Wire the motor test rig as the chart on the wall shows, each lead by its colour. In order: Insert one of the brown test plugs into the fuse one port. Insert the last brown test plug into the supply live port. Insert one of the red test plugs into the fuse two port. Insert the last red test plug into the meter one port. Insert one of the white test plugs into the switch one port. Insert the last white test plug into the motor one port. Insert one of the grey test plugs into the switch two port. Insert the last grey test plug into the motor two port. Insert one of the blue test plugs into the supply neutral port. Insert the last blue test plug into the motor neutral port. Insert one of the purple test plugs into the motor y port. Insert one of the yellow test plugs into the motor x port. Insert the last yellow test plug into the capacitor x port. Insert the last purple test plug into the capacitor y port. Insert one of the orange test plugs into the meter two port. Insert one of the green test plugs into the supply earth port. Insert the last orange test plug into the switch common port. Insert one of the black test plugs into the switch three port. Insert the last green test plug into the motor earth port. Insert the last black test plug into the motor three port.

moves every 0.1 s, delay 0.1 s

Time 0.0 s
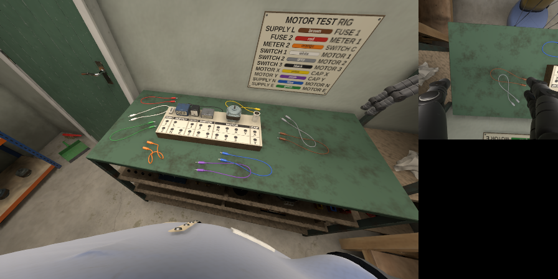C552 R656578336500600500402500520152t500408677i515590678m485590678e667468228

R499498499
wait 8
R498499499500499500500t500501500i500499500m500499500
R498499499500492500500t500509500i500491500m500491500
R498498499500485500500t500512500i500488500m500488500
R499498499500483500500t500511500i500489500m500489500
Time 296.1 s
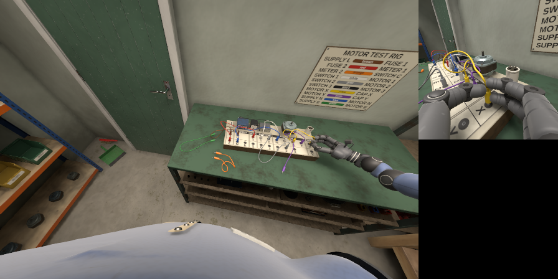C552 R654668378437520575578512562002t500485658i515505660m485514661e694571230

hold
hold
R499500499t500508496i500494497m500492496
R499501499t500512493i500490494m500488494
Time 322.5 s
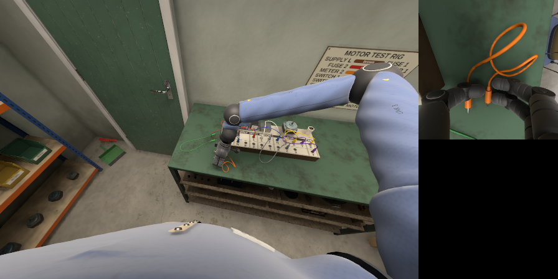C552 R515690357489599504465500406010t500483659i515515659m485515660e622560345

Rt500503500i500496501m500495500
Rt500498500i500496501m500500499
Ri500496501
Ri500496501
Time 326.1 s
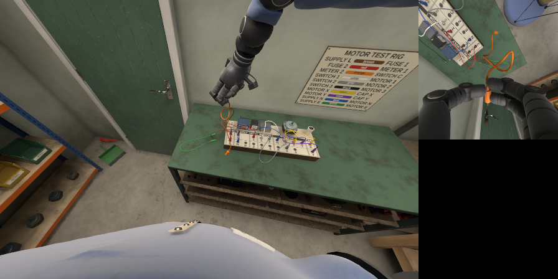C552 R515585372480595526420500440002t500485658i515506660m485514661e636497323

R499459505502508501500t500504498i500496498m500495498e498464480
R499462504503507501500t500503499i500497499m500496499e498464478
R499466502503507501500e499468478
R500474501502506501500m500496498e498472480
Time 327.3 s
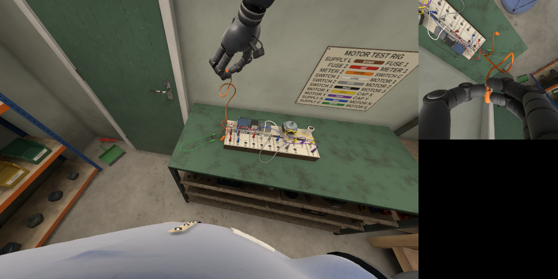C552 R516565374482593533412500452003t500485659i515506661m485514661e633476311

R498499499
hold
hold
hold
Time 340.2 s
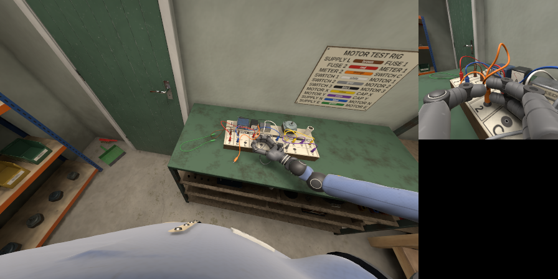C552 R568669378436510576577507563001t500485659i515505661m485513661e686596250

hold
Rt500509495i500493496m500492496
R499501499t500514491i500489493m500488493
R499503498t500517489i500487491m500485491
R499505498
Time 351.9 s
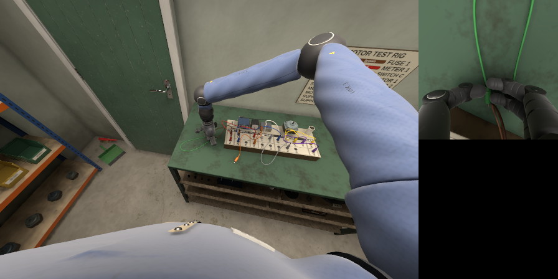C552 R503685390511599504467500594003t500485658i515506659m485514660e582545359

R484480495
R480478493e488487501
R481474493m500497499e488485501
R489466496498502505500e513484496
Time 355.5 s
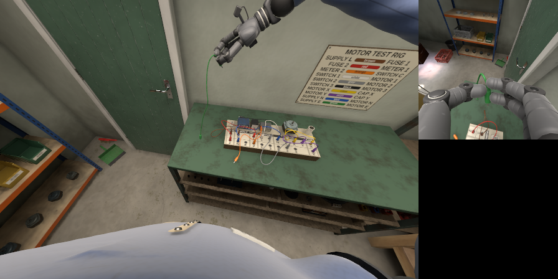C552 R507564401424565502502500600001t500486658i515505660m485514661e651529322

hold
hold
hold
hold
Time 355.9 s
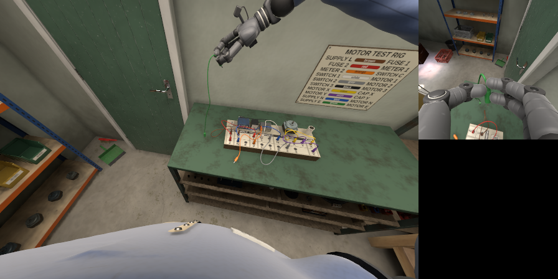C552 R507564401424565502502500600001t500486658i515505660m485514661e651529322

hold
hold
hold
hold
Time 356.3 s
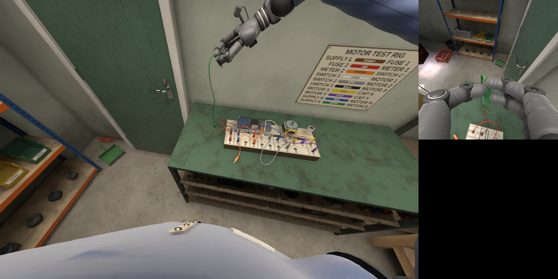C552 R507564401424565502502500600001t500486658i515505660m485514661e651529322

hold
hold
hold
hold
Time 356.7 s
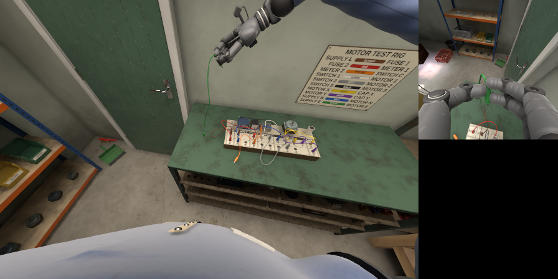C552 R507564401424565502502500600001t500486658i515505660m485514661e651529322

hold
hold
hold
hold
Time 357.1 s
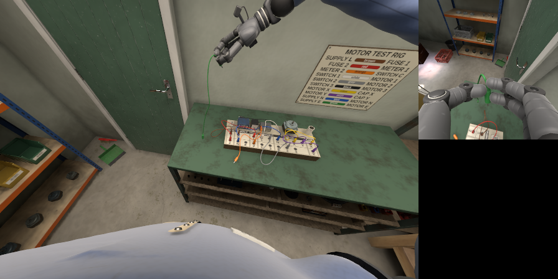C552 R507564401424565502502500600001t500486658i515505660m485514661e651529322

hold
hold
hold
R496499495
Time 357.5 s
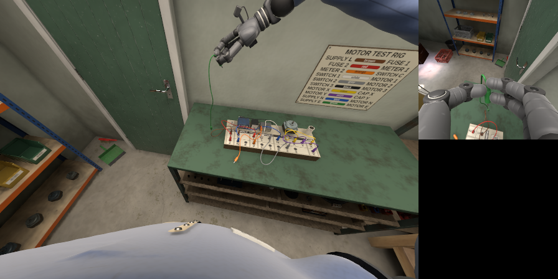C552 R507564401424565502502500600001t500486658i515505660m485514661e651529322

R493499490
R490499484
R489499480
R489500477t500504498i500496498m500495498
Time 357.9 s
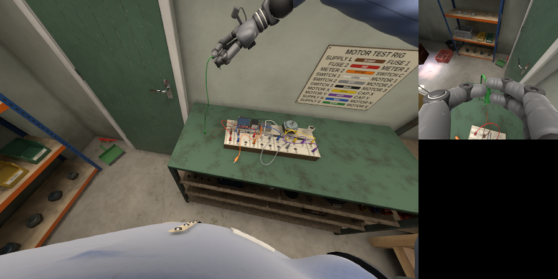C552 R504564395424565502502500600001t500486658i515505660m485514661e652530321

R491503477t500503499i500497499m500496499e508505494
R495510478e511508492
R500518479m500496498e512514491
R505529480e515521489
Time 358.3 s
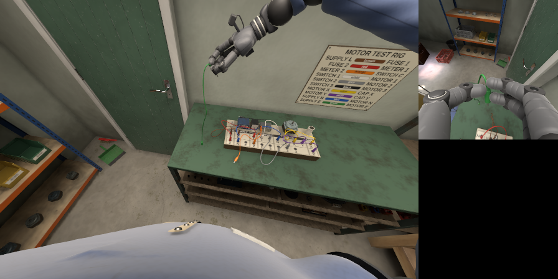C552 R503569386424565502502499600002t500485659i515505661m485514661e656533319

R509537481499500501500e519525485
R514541482499503503500
R518544483500506505500
R524548482500509507500
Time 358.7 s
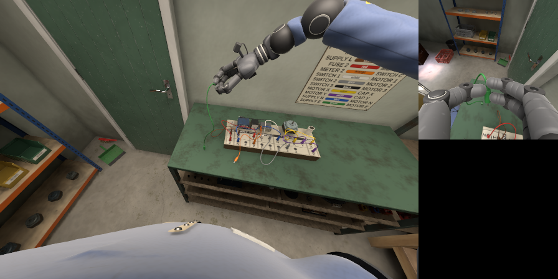C552 R509588378421561505507500600002t500485659i515505661m485513661e666548309

R528548484500511508500e536543449
R533549489500512509500t500504498m500496498
R537550494501514510500
R540549500502515511500i500496498m500495498
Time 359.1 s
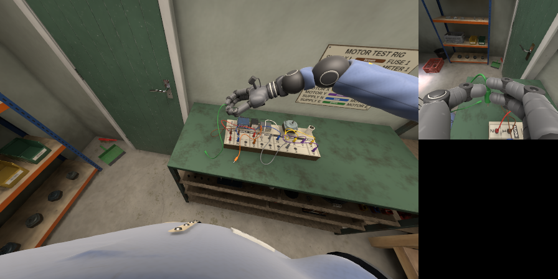C552 R524609374416550521526502597002t500485659i515505661m485513661e680566286

R541549504502515512500t500505497m500495497e523535437
R539548506503515511500t500506497i500495497m500494497e517530443
R535549506504515511500e511529451
R530549505504515511500t500507496m500493496
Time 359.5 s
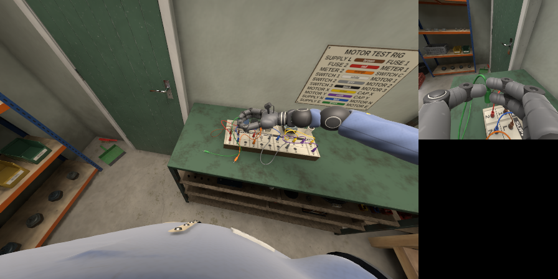C552 R541631377416535542546504589001t500485659i515505661m485513661e687581262

R527547504505515510500
R523543504505514509500
R517537502505512509500i500494497
R513532502505511507500e495524488
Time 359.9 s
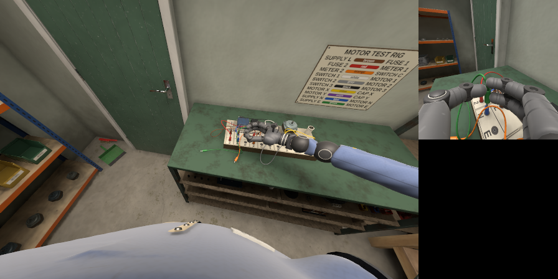C552 R552651379422520560562507578001t500485659i515505661m485513661e687594251

R509527501504509505500e495520493
R504520501503505503500t500506497i500495497m500494497e495516497
R501515501e496511500
R499508500500501500500t500507496m500493497
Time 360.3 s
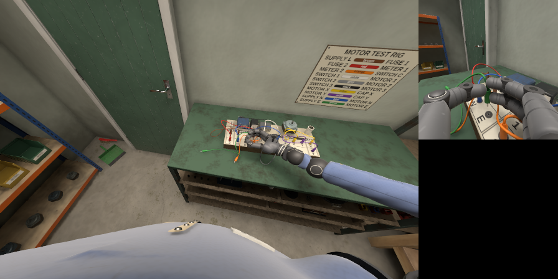C552 R556661380427514567568507573001t500485659i515505661m485513661e685600249

hold
hold
hold
hold
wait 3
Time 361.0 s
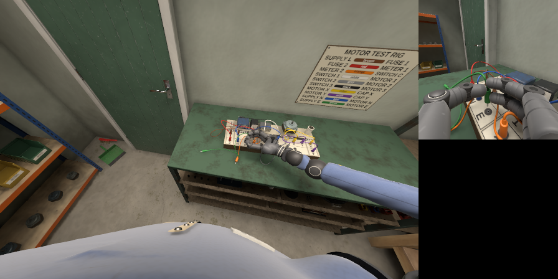C552 R556661380427514567568507573001t500485659i515505661m485513661e685600249

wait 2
R501504498502500500500e498499499
R503509497503500500500
R501509498
R497507500
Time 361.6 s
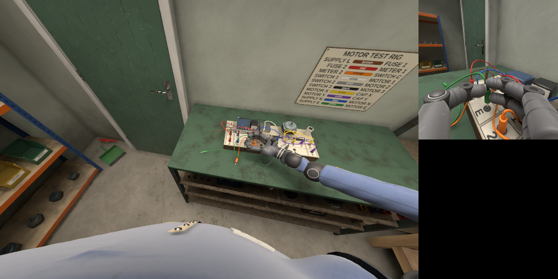C552 R557666379427513567568505573001t500485659i515505661m485513661e684603249

R496503502
R496503502
R497503501
R498503500
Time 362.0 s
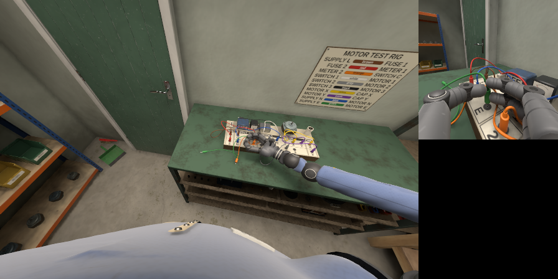C552 R556668380427513567568505573001t500485659i515505661m485513661e683605250

R500503499
R500503498
hold
hold
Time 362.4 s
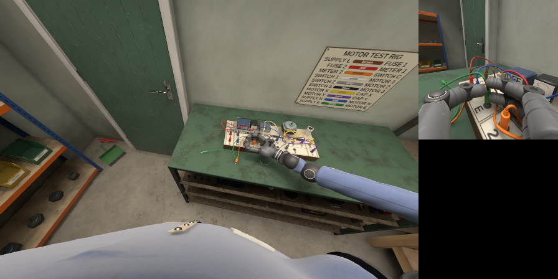C552 R556669380427513567568504573001t500485659i515505661m485513661e683605250

hold
Rt500511494i500491495m500490495
R500502499t500516490i500487492m500486492
R500505499
R499507498t500516490m500485492
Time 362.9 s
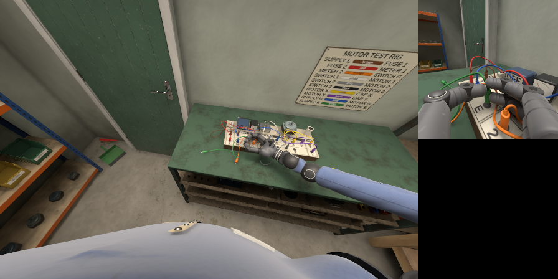C552 R556669381427513567568504573000t500486659i515504660m485513661e683605251

R499509498
R500509498t500517489i500488492
R499508498
R498508498
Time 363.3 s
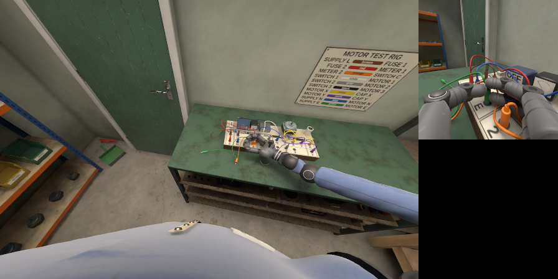C552 R556671381427512567568504573000t500486659i515503660m485513661e683606251

R499508498
hold
hold
R500505498
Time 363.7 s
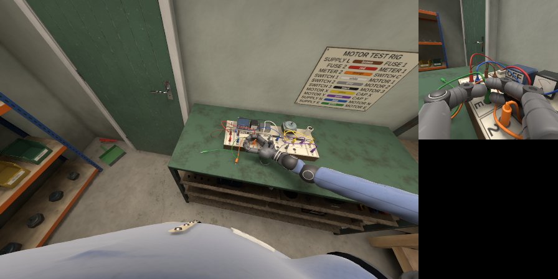C552 R556671381427513567568504573000t500486659i515504660m485513662e683606251

hold
hold
R499502498t500514491i500490493m500487492
R499499498t500506495i500501497m500495495
R500499498t500496498i500513499m500504497
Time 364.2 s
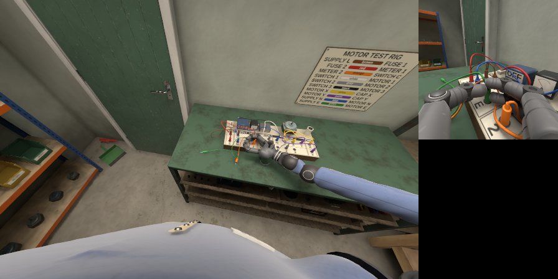C552 R556671380427513567568504573000t500486659i515504660m485513662e683606251

R500499498t500492499i500516500m500507498
R501499497t500491500i500515500m500508499
R501498497t500494501i500509501m500508501
Ri500503501m500506501
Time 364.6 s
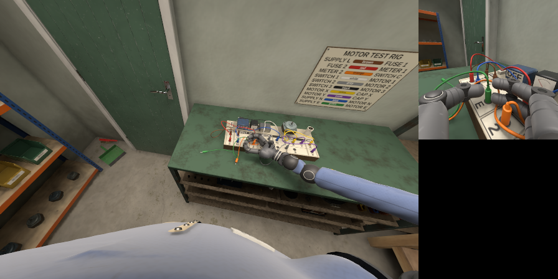C552 R556671380427513567568504573018t500479658i515520660m485519659e683606250

Rm500505500
Rt500501500i500499500m500504500
Rt500501500m500503500
Rm500502501
R502497499m500501501
R503493497m500500501
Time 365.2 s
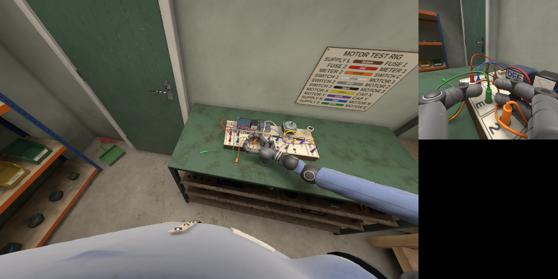C552 R556671379427513567568504573021t500478658i515521660m485523660e683606249

R508484492
R512475487499499499500m500499500
R512466482495496494500e517460483
R508464480492492489500m500498499e517453485
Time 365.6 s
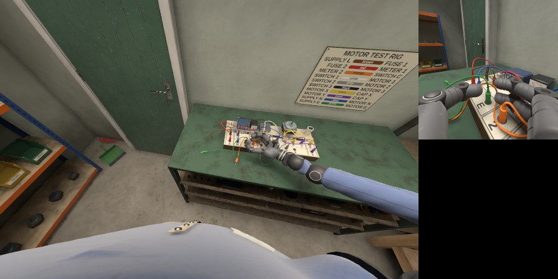C552 R560663375427516566567505574021t500478658i515521660m485523661e688595243

R502470484491487486500e512461494
R496481490490482485500e505473511
R495486494490480484500e501478524
R494488496492479483500e498478535
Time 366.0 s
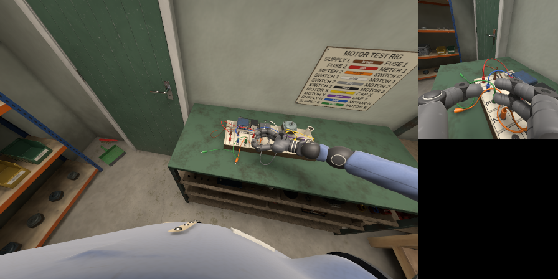C552 R561653369421539547552503586020t500478658i515521660m485521660e691582247

R494490496494475483500
R493490497495472483500
R493491498496471482500
R492493498498469481500
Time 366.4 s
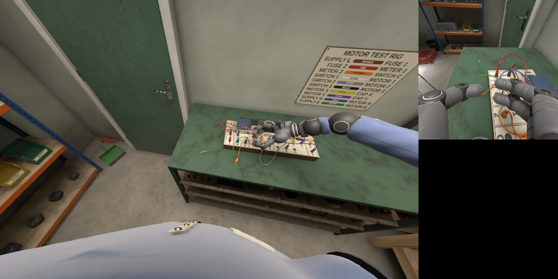C552 R559650366422561513518501598020t500478658i515521660m485521660e686574269

R491494497500467481500e470467576
R491494497503465481500
R490494496506461481500
R490495495508459481500
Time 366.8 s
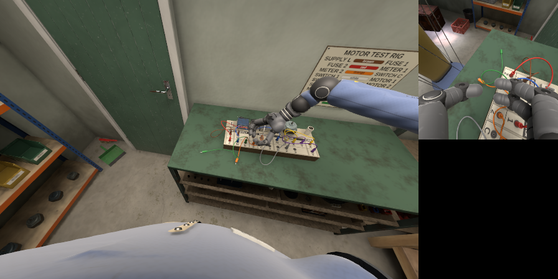C552 R556648364443580482468499595020t500478658i515521660m485521660e672559300

R489496495512455481500e449456567
R489497494515452483500e448456557
R489497492517450487500e455460543
R490498491517451491500
